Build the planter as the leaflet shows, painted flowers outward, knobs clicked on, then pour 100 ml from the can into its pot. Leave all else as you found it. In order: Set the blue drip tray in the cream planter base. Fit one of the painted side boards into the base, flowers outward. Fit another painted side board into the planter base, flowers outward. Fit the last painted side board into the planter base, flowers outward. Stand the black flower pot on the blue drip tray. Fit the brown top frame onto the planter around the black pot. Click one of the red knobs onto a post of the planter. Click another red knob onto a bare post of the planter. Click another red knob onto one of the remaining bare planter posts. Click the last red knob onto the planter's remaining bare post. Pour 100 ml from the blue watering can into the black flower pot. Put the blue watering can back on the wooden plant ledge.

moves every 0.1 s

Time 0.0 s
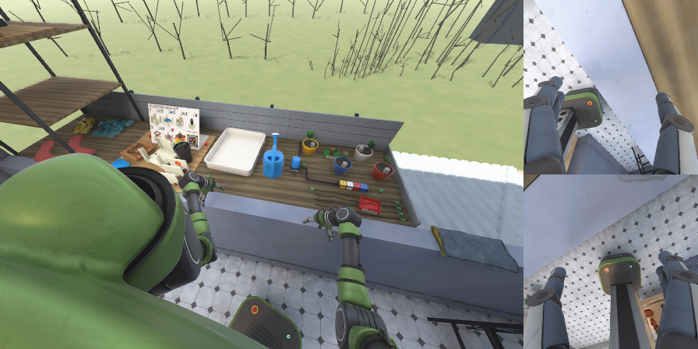C549 R572713345500600502580502440126t500425646i512574647m488574647e564650249 L429713396500600506573496568126t500575645i512426647m488426647e448653300 E532549

R500499499t500501500i500499500m500499500 L500499499t500499500i500501500m500501500
R500492498t500509500i500491500m500491500 L500492499
R500481498t500512500i500488500m500488500 L500481499
R500466498t500511500i500489500m500489500 L500466498
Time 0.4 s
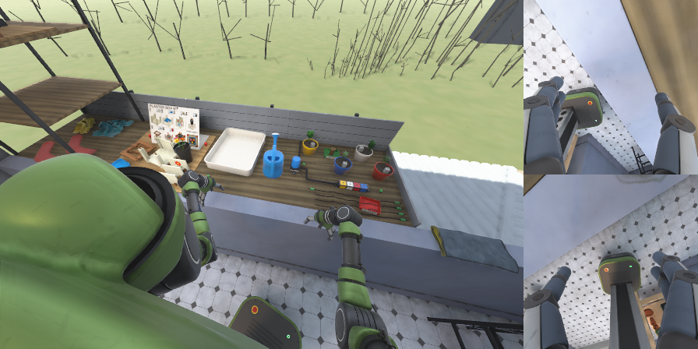C549 R572710345500600502580501440112t500435646i512564647m488564647e564650249 L429711396500600506573496568126t500574645i512427647m488427647e448653300 E532549

R501453498t500510499i500490499m500490499 L501453498
R501444498t500511500i500489500m500489500 L501445498
R501440498t500511500i500489500m500489500 L501441498
R503440494500501500500t500512500i500488500m500488500 L502440496501501500500
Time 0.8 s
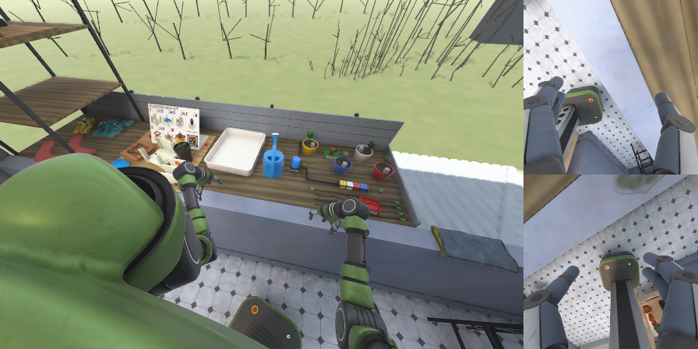C549 R572696345500600502580502440091t500445646i512553647m488553647e564650250 L429697396500600506573496568126t500574645i512427647m488427647e448653301 E532549

R507442488501502499500t500511500i500489500m500489500 L504440493503504501500
R516450473502504497500t500511500i500489500m500489500 L511443481508510503500
R526461456503507495500t500511500i500488500m500488500 L519447466514518505500
R534473440503509494500t500503500i500499500m500499500 L527454453519525508500
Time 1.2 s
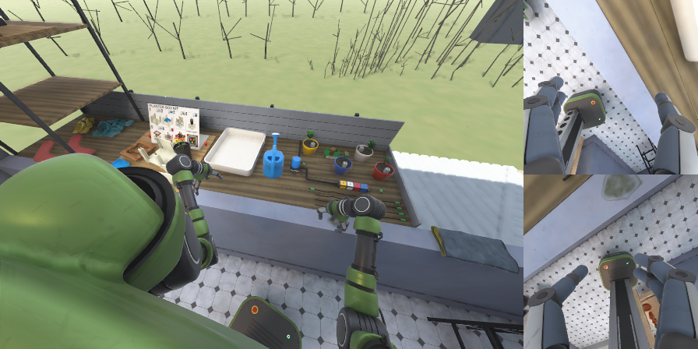C549 R577679336503600505577501437061t500460646i512539647m488539647e565651246 L432677390498599515581492558126t500574645i512427647m488427647e449654297 E532549

R540482431504511494500t500508499i500494499m500494499 L531461446522529510500
R542487428505511493500t500504500i500496500m500496500 L530469450520527511500
R542490428505511493500t500505500 L524477459517522510500
R542490429505511493500t500505500i500496500m500496500 L516486473511515507500
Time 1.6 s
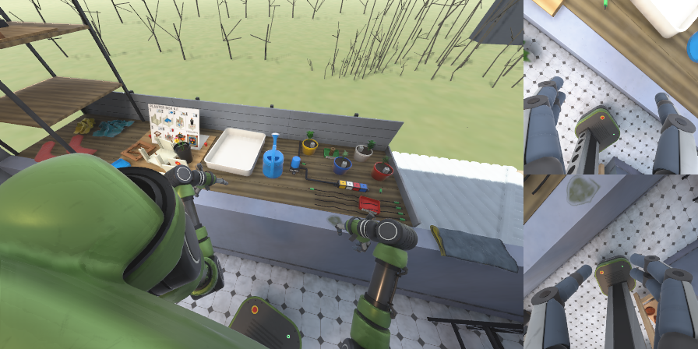C549 R590674316511599510569500428053t500465646i512535647m488535647e562656231 L440667377494593537594493533126t500574645i512427647m488427647e456658283 E532549

R541491429505511493500t500515497i500489498m500489498 L509493486
R541491429505511493500t500505499i500496499m500496499
R541491429505511493500t500497500i500501500m500501500 L501499498
R542491428506511493500
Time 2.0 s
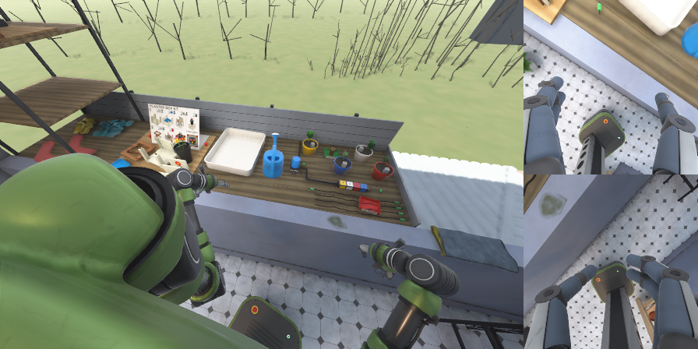C549 R603672294519597514560500420044t500470645i512531646m488531646e556658215 L442666375494591540596494528126t500574645i512427647m488427647e458658278 E532549

R542491428506511493500t500494501
R542491427507511493500
R542491428507511494500
R541491430507511494500
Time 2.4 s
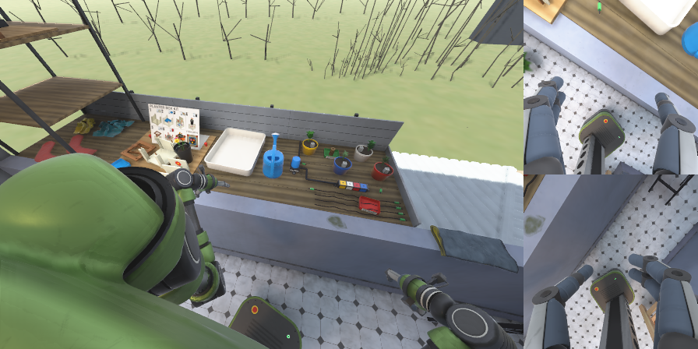C549 R616669273527595519551503414050t500466645i512533646m488533646e546658209 L442666375494591540596494528126t500574645i512427647m488427647e458658278 E532549

R539492434506511494500
R534493443505509495500
R527495455504507496500
R518496470
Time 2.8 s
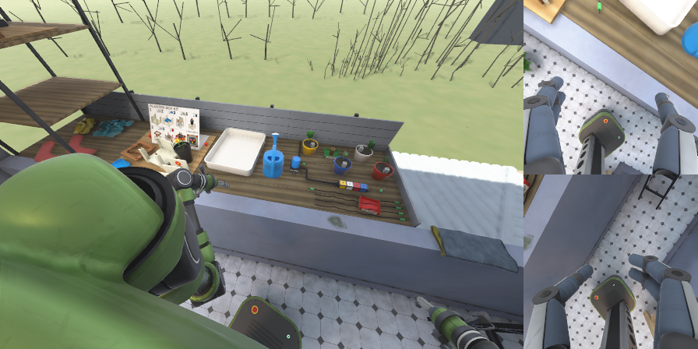C549 R626666256533592522543506410050t500466645i512533646m488533646e542658210 L442666375494591540596494528126t500574645i512427647m488427647e458658278 E532549

R510498483
R505499492500501499500
hold
hold
hold
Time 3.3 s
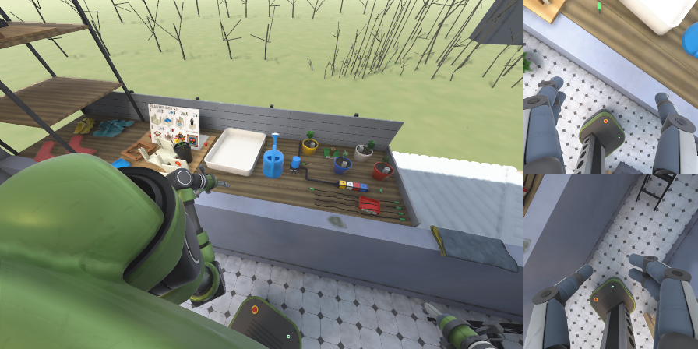C549 R628666253534591522542506409050t500466645i512533646m488533646e542658211 L442666375494591540596494528126t500574645i512427647m488427647e458658278 E532549

hold
hold
hold
R499499498 L499499498
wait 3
L500499498
R500500498 B500501500
B501505501
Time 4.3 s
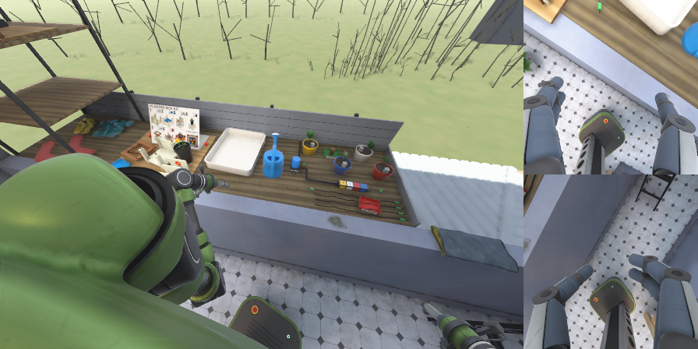C549 R628666253534591522542506409050t500466645i512533646m488533646e542658211 L442666375494591540596494528126t500574645i512427647m488427647e458658278 E532549

B502511503
B503517505
B504523506
B505529508
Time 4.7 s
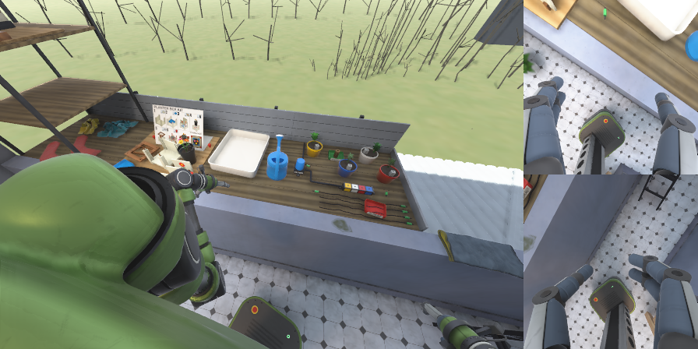C549 R628666253534591522542506409050t500466645i512533646m488533646e542658211 L442666375494591540596494528126t500574645i512427647m488427647e458658278 E532549

B506534509
B507539511
B507543511
B508548513
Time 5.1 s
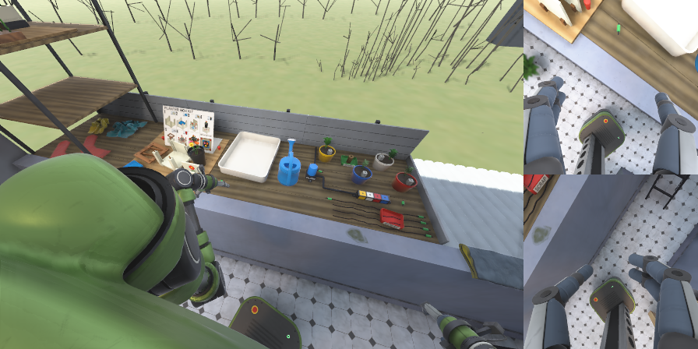C549 R628666253534591522542506409050t500466645i512533646m488533646e543658210 L442666375494591540596494528126t500574645i512427647m488427647e459658277 E532549

B509552514
B510556515
B510559516
B510563517
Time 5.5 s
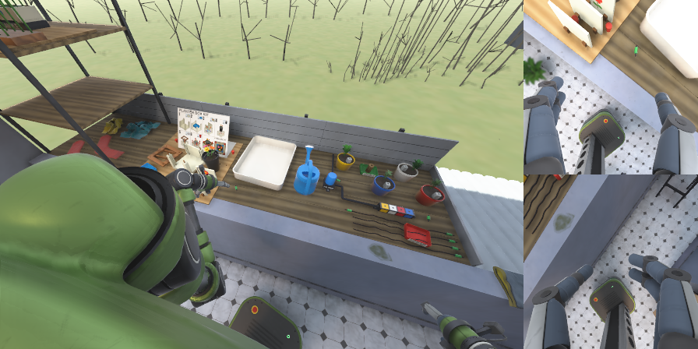C549 R628666253534591522542506409050t500466645i512533646m488533646e544658209 L442666375494591540596494528126t500574645i512427647m488427647e460658276 E532549

B510566518
B511568518
B511570519
B512572519
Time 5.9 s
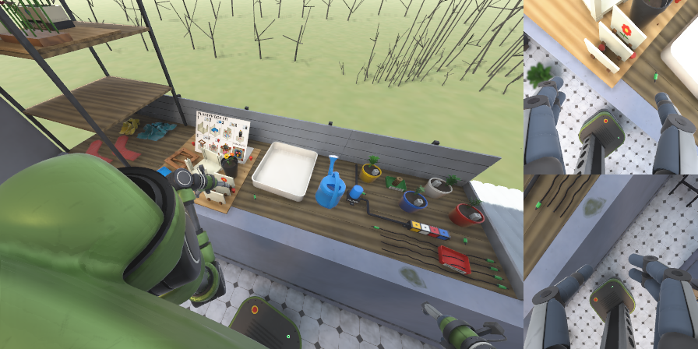C549 R628666253534591522542506409050t500466645i512533646m488533646e545658209 L442666375494591540596494528126t500574645i512427647m488427647e461658276 E532549

B512573520
B512573520
B512573520
B512573519
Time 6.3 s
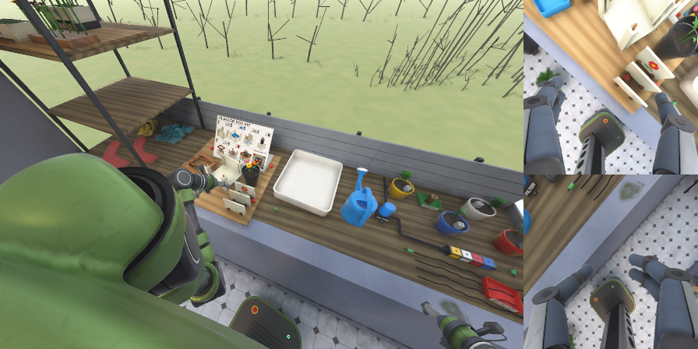C549 R628666253534591522542506409050t500466645i512533646m488533646e545658208 L442666375494591540596494528126t500574645i512427647m488427647e461658275 E532549

B512572519
B511571519
B511570519
B511568519
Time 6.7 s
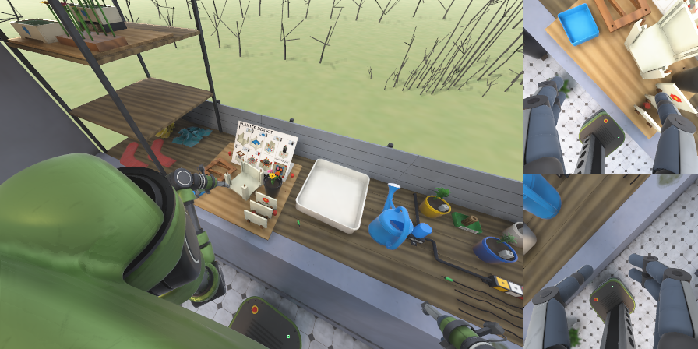C549 R628666253534591522542506409050t500466645i512533646m488533646e542658211 L442666374494591540596494528126t500574645i512427647m488427647e458658278 E532549

B511565518
B510561517
B510558515
B509555515
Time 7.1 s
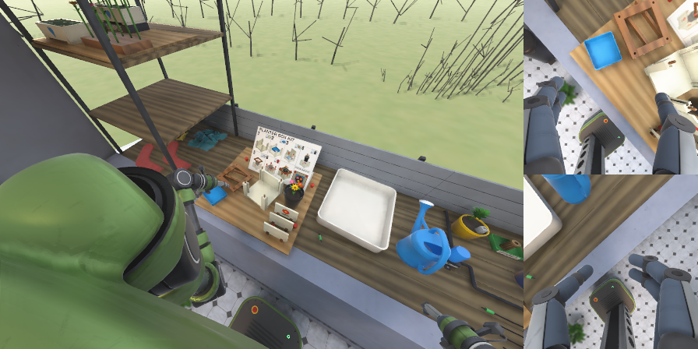C549 R628666253534591521542506409050t500466645i512533646m488533646e545658209 L442666374494591540596494528126t500574645i512427647m488427647e461658275 E532549

B509551514
B508546513
B507541511
B506537509
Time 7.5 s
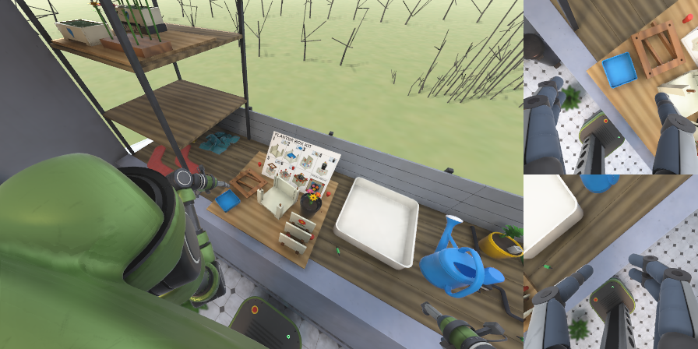C549 R628666253534591521542506409050t500466645i512533646m488533646e543658211 L442667374494592540596494528126t500574645i512427647m488427647e458658277 E532549

B505531508
B505526507
B504520506
B503515504
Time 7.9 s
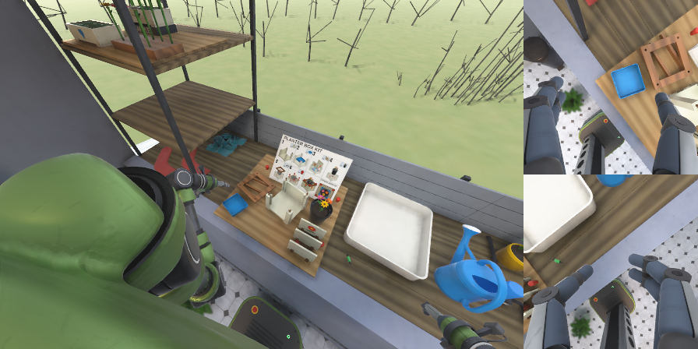C549 R629666253534591522542506409050t500466645i512533646m488533646e543658210 L443666374494591540596494528126t500574645i512427647m488427647e459658277 E532549

B501509503
R501500498
hold
hold
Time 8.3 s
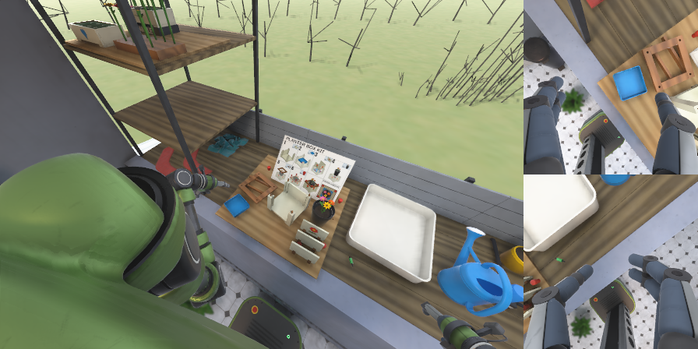C549 R628666253534591522542506409050t500466645i512533646m488533646e543658211 L442666374494591540596494528126t500574645i512427647m488427647e458658277 E532549

hold
hold
hold
hold
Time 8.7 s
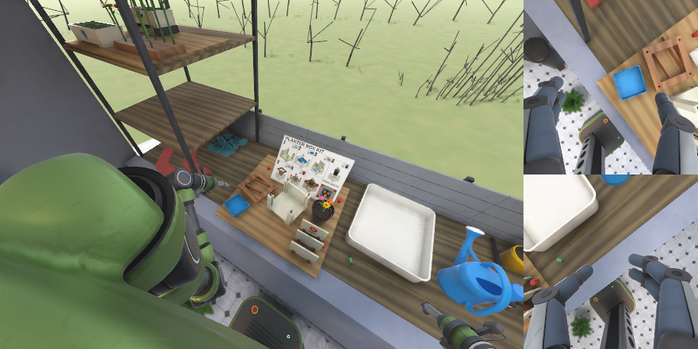C549 R628666253534591522542506409050t500466645i512533646m488533646e542658211 L442666375494591540596494528126t500574645i512427647m488427647e458658278 E532549

hold
hold
hold
E497500
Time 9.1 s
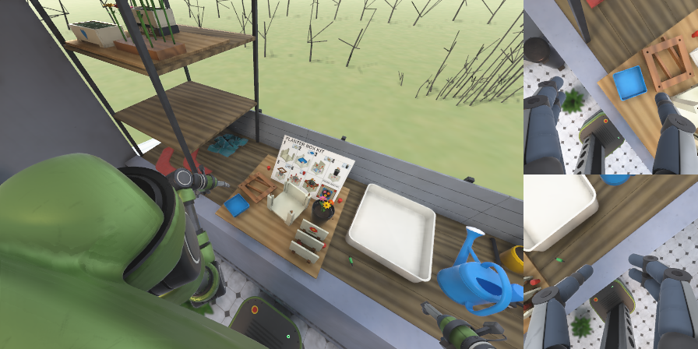C549 R628666253534591522542506409050t500466645i512533646m488533646e542658212 L442666375494591540596494528126t500574645i512427647m488427647e458658278 E532549

E479498
E448495
E416492
E396490
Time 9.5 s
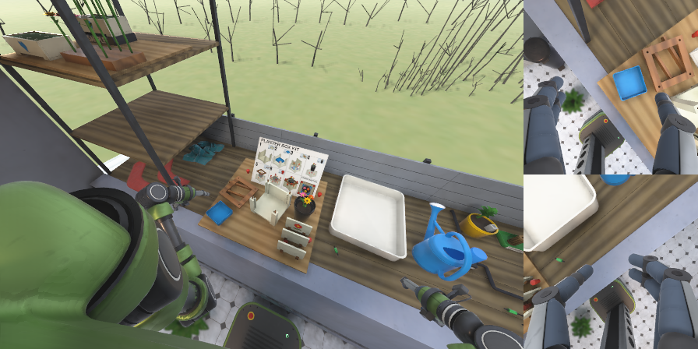C548 R623666273530591527555506417050t500466645i512533646m488533646e545658218 L421667364488591539590494542126t500574645i512427647m488427647e451658270 E523548

E396490
E418492
hold
hold
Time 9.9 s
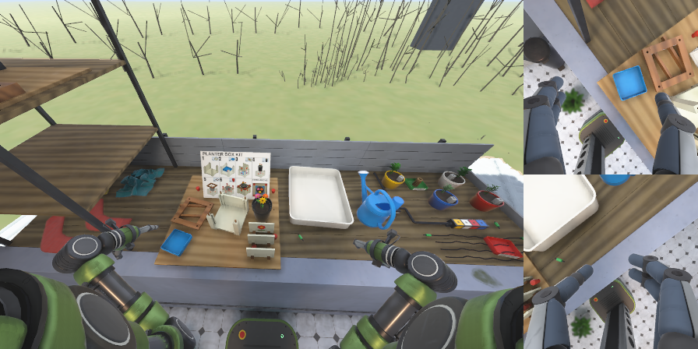C546 R599667315518591536582506444050t500466645i512533646m488533646e547659235 L377667323474591531568494573126t500574645i512427647m488427647e440659249 E501546

hold
hold
hold
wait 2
L504510505499497500500
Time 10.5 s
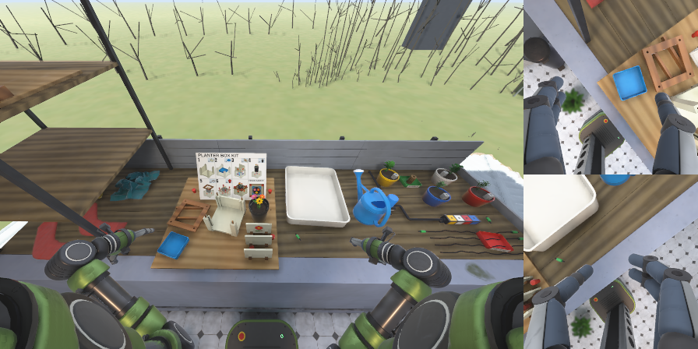C546 R598667317518591536583506445050t500466645i512533646m488533646e547659236 L376667322474591531567494574126t500574645i512427647m488427647e440659248 E500546

L507523512498493499500
L513541523497488498500
L517554531497483498500
L521565537496480499500
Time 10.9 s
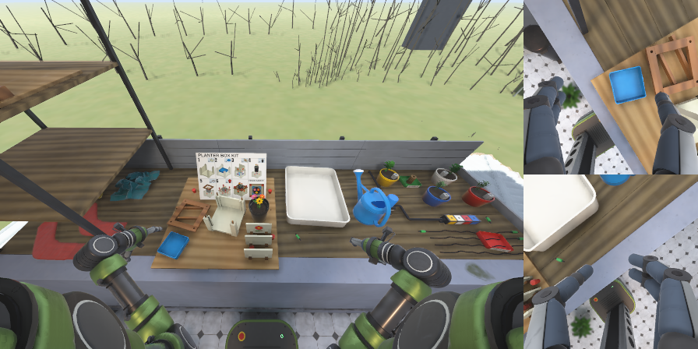C546 R598667317518591537583506445050t500466645i512533646m488533646e547659236 L379680329472593524556495582126t500574645i512427647m488427647e443659246 E500546

L522570539496479499500
L522571538496479500500
L520568535497481500500
L516557527498485501500
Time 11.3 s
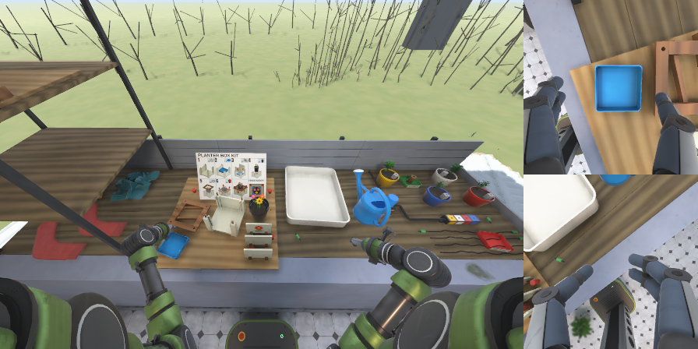C546 R598667317518591536583506445050t500466645i512533646m488533646e547659236 L386701340469594513537500593126t500574645i512427647m488427647e444659245 E500546

L511544518500490501500
L506527509
L503514503
hold
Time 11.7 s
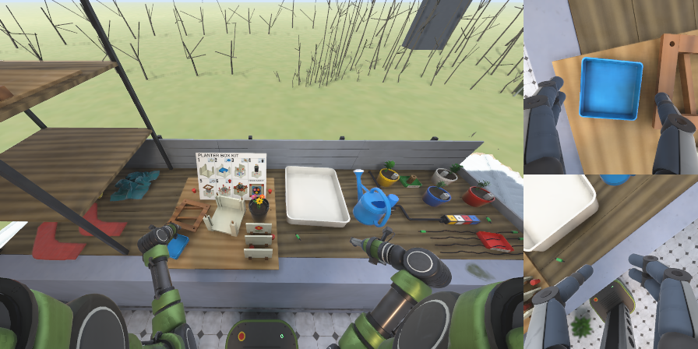C546 R598667316518591536583506445050t500466645i512533646m488533646e547659236 L388710343467594511531500595126t500574645i512427647m488427647e444659246 E500546

L500501499500500500500
hold
hold
L500507500
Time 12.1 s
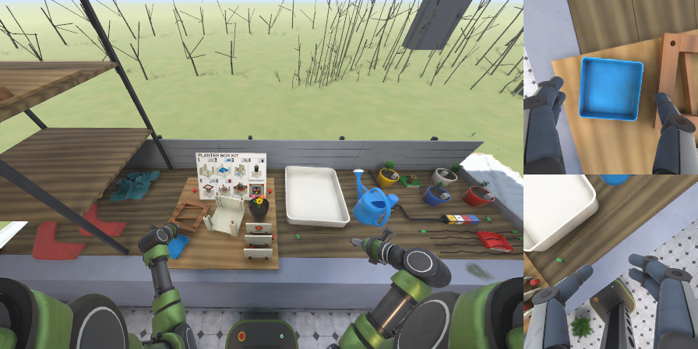C546 R598667317518591536583506445050t500466645i512533646m488533646e547659236 L388711344467594511531500595126t500574645i512427647m488427647e444659246 E500546

L500514499
L500521499
L500524499
L500524499
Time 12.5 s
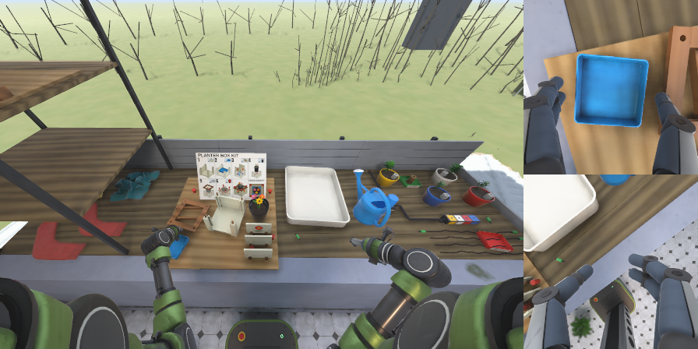C546 R598667316518591537583506445050t500466645i512533646m488533646e547659236 L388717344467594510531500595126t500574645i512427647m488427647e444659247 E500546

L500522500
L500515499
L500508499
hold
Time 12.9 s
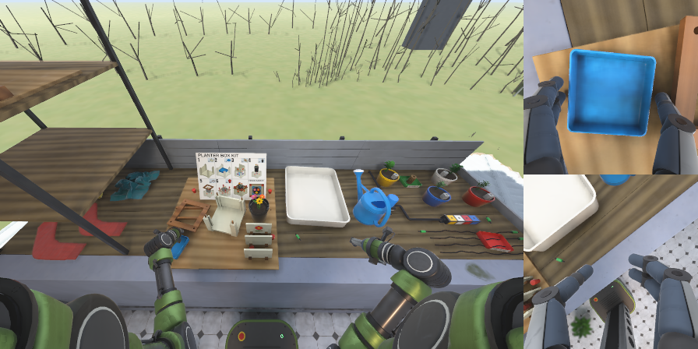C546 R598667316518591536583506445050t500466645i512533646m488533646e547659236 L387722344467594511531500595126t500574645i512427647m488427647e444659247 E500546

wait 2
Lt500496500i500504500m500504500
Lt500495500i500505500m500505500
Lt500495500i500505500m500505500
Lt500495500i500504500m500504500
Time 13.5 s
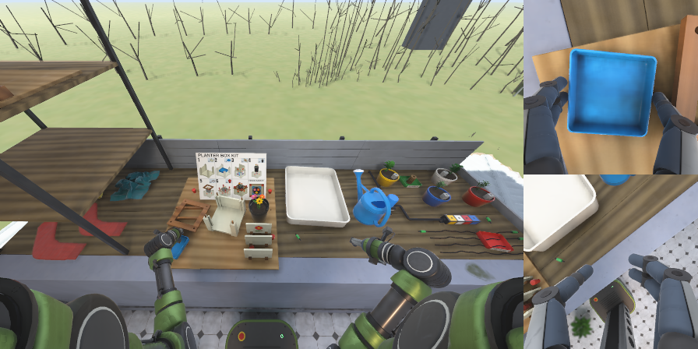C546 R598667316518591536583506445050t500466645i512533646m488533646e547659236 L387722344467594511531500595120t500569646i512432647m488432647e444659247 E500546

Lt500495500i500505500m500505500
Lt500495500
Lt500496500i500504500m500504500
Lt500496500i500504500m500504500
Lt500498500i500501500m500501500
Lt500493501i500505501m500505501
Lt500487502i500509502m500509502
Lt500485502i500511502m500511502
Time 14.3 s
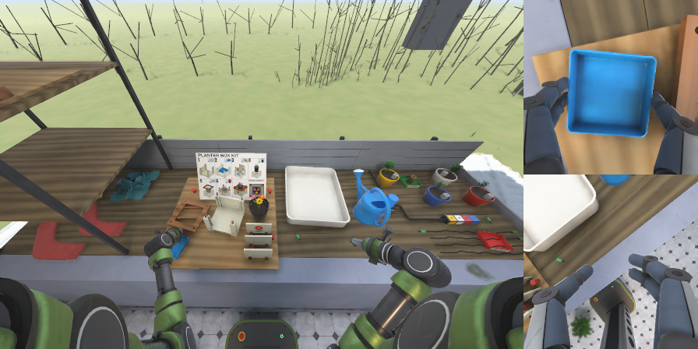C546 R598667316518591537583506445050t500466645i512533646m488533646e547659236 L387722344467594511531500595108t500562645i512437647m488437647e444659247 E500546

Lt500485502i500513502m500513502
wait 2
L501487500500501500500
L503473501500504499500
L508454504499511498500
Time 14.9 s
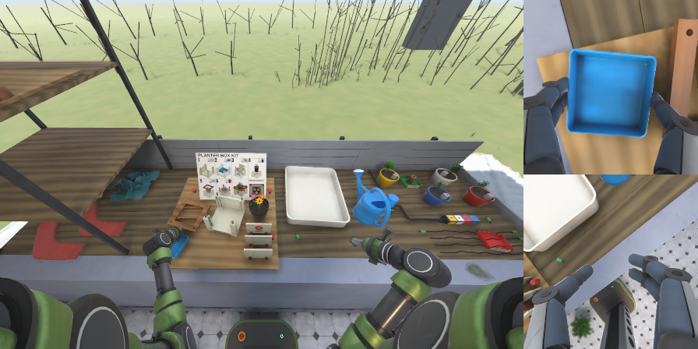C546 R598667316518591536583506445050t500466645i512533646m488533646e547659236 L388719344468594511532500595107t500562645i512438647m488437647e444659247 E500546

L514440507497519497500
L521429511496527496500
L526424515496533496500
L535426520497538496500
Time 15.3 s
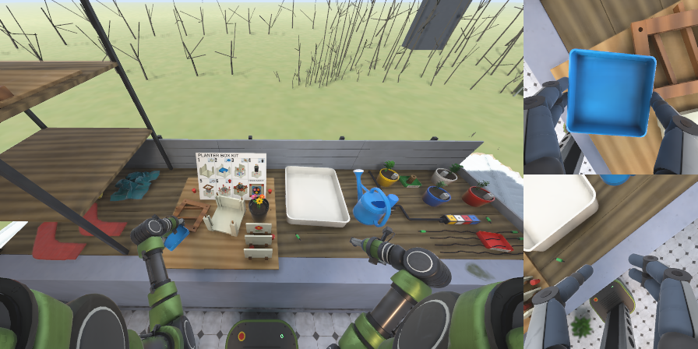C546 R598667317518591537583506445050t500466645i512533646m488533646e547659236 L394697348475596516557502582107t500562645i512438647m488437647e442659251 E500546

L543433524497542496500
L554449530498543496500
L563465535500544497500
L569480539501542498500
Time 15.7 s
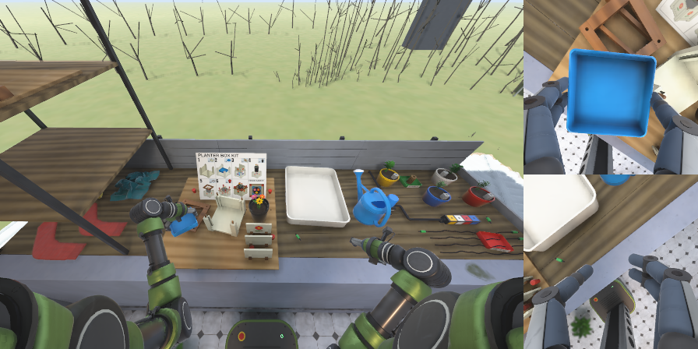C546 R598667316518591536583506445050t500466645i512533646m488533646e547659236 L411682358487596523587501549107t500562645i512438647m488438647e437657261 E500546

L573490541502541498500
L574496542503540499500
L574498542504539499500
L572500540506537500500
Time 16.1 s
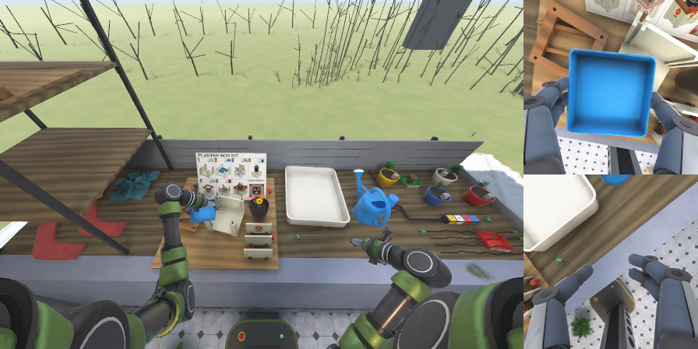C546 R598667316518591536583506445050t500466645i512533646m488533646e547659235 L430680369497596528599500513107t500562645i512438647m488438647e437654272 E500546

L567501537506534500500
L553505529506527500500
L537509520504519500500
L521508510
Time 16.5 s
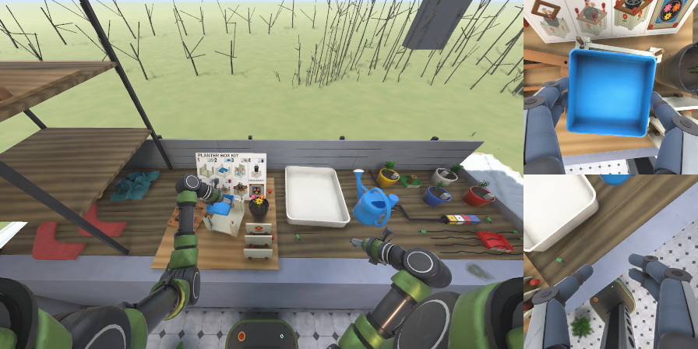C546 R598667316518591536583506445050t500466645i512533646m488533646e547658235 L449682380507594533598500480107t500562645i512438647m488438647e440651282 E500546

L510505504501505500500
hold
hold
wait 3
L499499499
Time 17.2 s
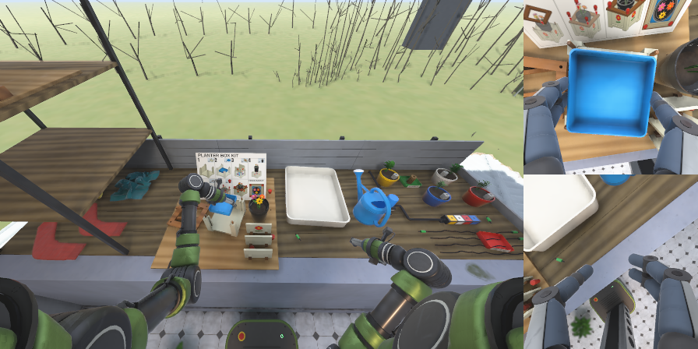C546 R598667316518591536583506445050t500466645i512533646m488533646e547659235 L451683381507594533597500477107t500562645i512438647m488438647e440650283 E500546

hold
L499499499
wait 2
L500507499
L501516500500500501500
L501528500
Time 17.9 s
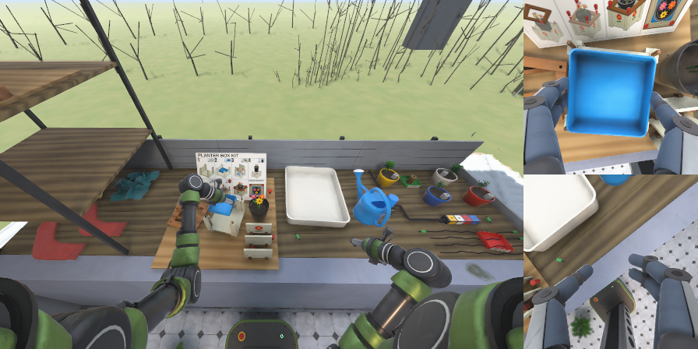C546 R598667316518591537583506445050t500466645i512533646m488533646e547659235 L451685381507594533597501477107t500562645i512438647m488438647e440651283 E500546

L501536500
L500542499
L500545498
L500547498
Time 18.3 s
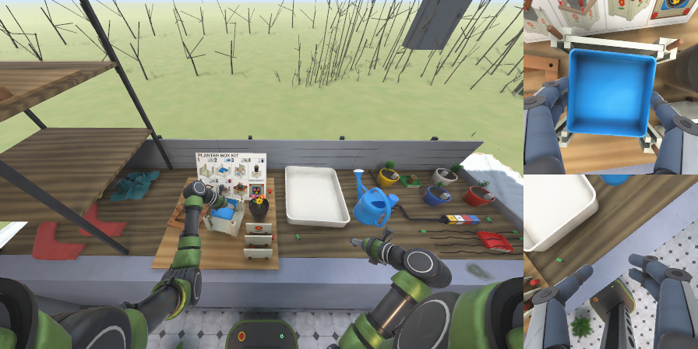C546 R598667316518591537583506445050t500466645i512533646m488533646e547659235 L451695382507594533597501477107t500562645i512438647m488438647e441651282 E500546

L500546498
L500540498
L500533498
L500525499
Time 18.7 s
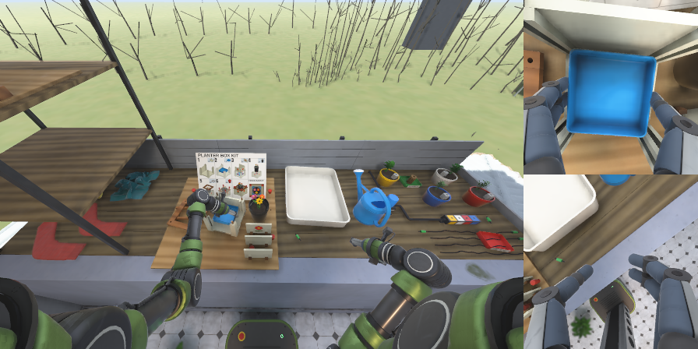C546 R598667316518591537583506445050t500466645i512533646m488533646e547659235 L451710381507594533597501477107t500562645i512438647m488438647e441651281 E500546

L500519499
hold
L500505499
L499501499
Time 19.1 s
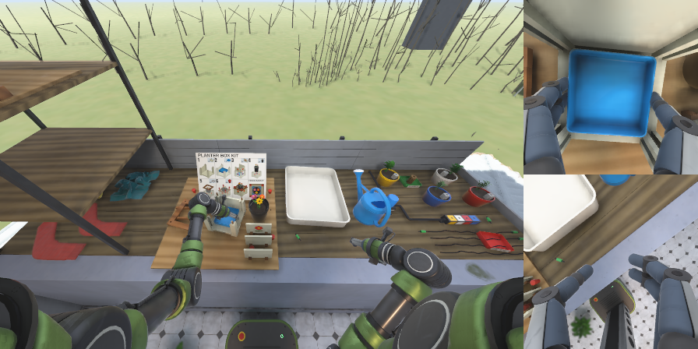C546 R598667316518591536583506445050t500466645i512533646m488533646e547659235 L451715381507594533597501477107t500562645i512438647m488438647e441651282 E500546

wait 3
L500500499t500489501i500509501m500509501
Lt500496501i500503501m500503501
Lt500501500i500499500m500499500
Lt500502500i500498500m500498500
Lt500503500i500497500m500497500
Lt500504500i500496500m500496500
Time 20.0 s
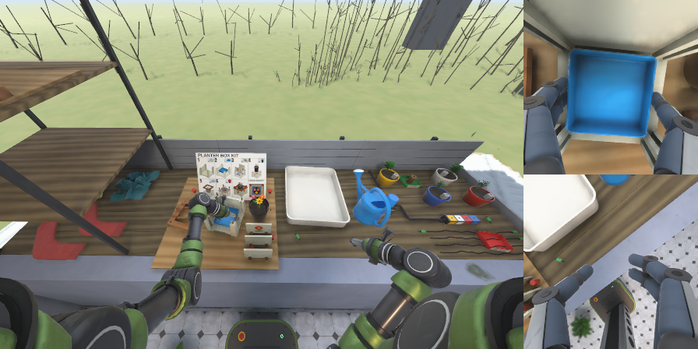C546 R598667316518591537583506445050t500466645i512533646m488533646e547659235 L451716382507594533597501477112t500564645i512435647m488435647e441651282 E500546

Lt500508500i500493500m500493500
Li500495500m500495500
hold
hold
L500498499
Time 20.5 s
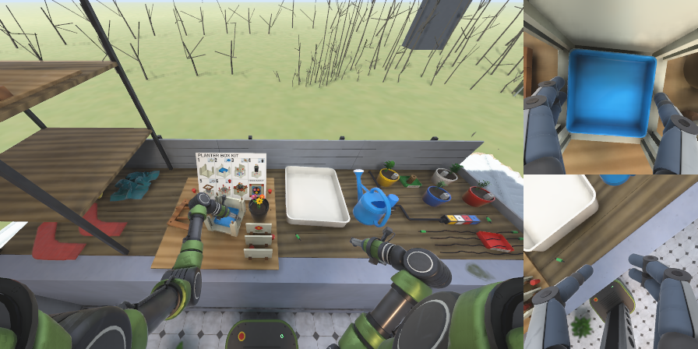C546 R598667316518591537583506445050t500466645i512533646m488533646e547659235 L451716381507594533597501477126t500572645i512429647m488429647e441651282 E500546

L500492499
L500483499
L500468499
L500454499
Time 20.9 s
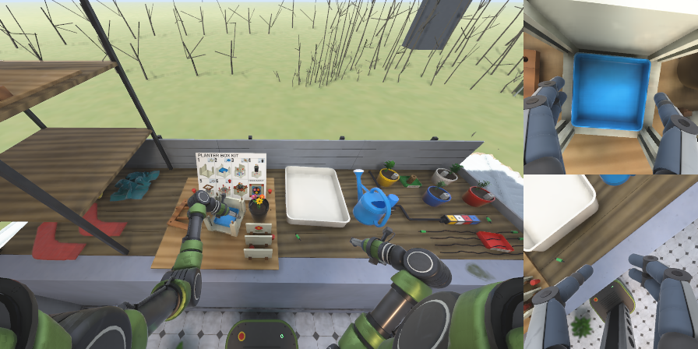C546 R598667316518591536583506445050t500466645i512533646m488533646e547659235 L451712381507594533597501477126t500572645i512429647m488429647e441651281 E500546

L500441499
L500434499
L500439499
L500451499
